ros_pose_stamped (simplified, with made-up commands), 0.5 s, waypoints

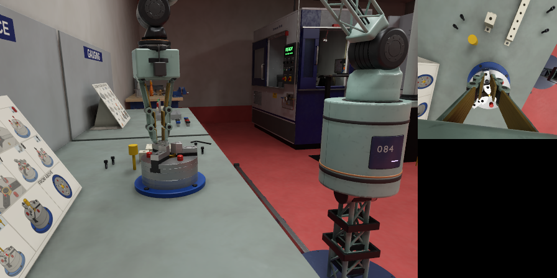R 143 -776 138, 0 0 -100, -23 97 0, 18. Camera 977 -755 307, -96 15 -22, 15 99 -1
pose: {position: {x: 0.1431, y: -0.7764, z: 0.1385}, orientation: {x: 0.115, y: -0.993, z: 0.000, w: 0.001}}
gripper: {position: 0.0185}

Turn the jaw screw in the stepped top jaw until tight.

pose: {position: {x: 0.1588, y: -0.7701, z: 0.1588}, orientation: {x: 0.281, y: -0.960, z: 0.001, w: 0.000}}
gripper: {position: 0.0648}
